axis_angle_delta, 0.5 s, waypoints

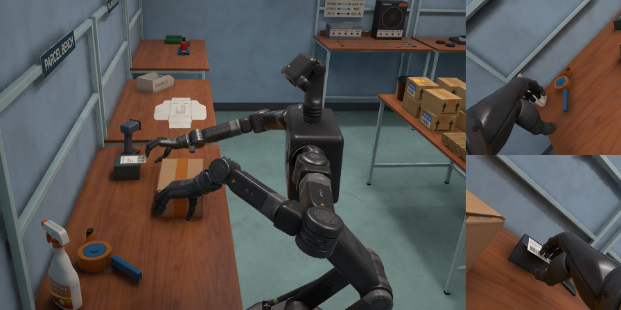R 654 -409 81, 64 13 -76, 74 16 65, 33, tips 15 23 124, 21 71 125, 4 70 125, -12 71 121, -28 74 109. L 419 334 272, 25 -5 -97, -95 16 -26, 64, tips 15 -4 125, 21 -83 125, 4 -84 125, -12 -81 122, -27 -85 110. Base. Camera 201 1500 1012, 4 -90 -42, -100 -6 3

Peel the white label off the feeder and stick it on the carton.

right position: 2.3 0.7 0.0; rotation: 0.91 -0.42 0.00 0.5; thumb: 0.0 0.0 0.0; middle: 0.0 0.0 0.0
left position: 0.0 0.0 0.0; rotation: -0.10 -0.99 -0.04 0.1; gripper: 4.8; thumb: 0.0 -0.8 0.0; index: 0.0 1.0 0.0; middle: 0.0 1.0 0.0; ring: 0.0 1.0 0.0; little: -0.1 -0.1 -0.1
base: 0.0 0.0 0.0
